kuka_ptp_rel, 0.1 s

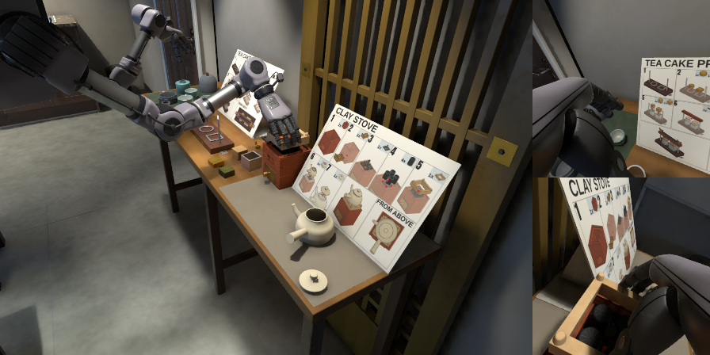R joints 41 3 65 -41 -100 99, 612 -422 161, 23 -12 -97, -28 -96 5, 96, tips 15 -13 123, 25 100 125, 5 99 125, -16 100 122, -38 93 108. L joints 39 -13 100 -22 -90 35, 645 209 294, 30 -24 -92, -82 -56 -12, 96, tips 15 12 123, 26 -105 124, 5 -106 125, -16 -106 122, -40 -102 103. Torso joints 778. Base. Camera -120 -1111 646, 57 62 -54, 73 -68 0

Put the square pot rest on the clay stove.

R: PTP_REL {A1 0.91, A2 0.31, A3 -1.96, A4 0.70, A5 -0.45, A6 -1.18}
R: GRIP(82.8)
